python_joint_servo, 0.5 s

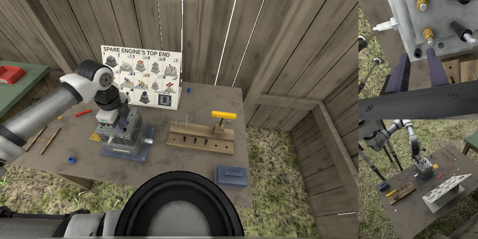R joints -97 98 86 126 81 89 71, 560 208 214, -2 -1 -100, 98 -18 -2, 26. Torso joints 660. Base. Head 0 54. Camera 243 0 692, 59 0 -81, 0 -100 0
arm.servo_j([-1.686, 1.704, 1.503, 2.202, 1.406, 1.558, 1.233])
arm.gripper.move(0.026)
torso.move(0.660)
base.move(0.000, 0.000, 0.000)
head.move(0.000, 0.944)

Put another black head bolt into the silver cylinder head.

arm.servo_j([-1.591, 1.694, 1.469, 2.259, 1.402, 1.577, 1.512])
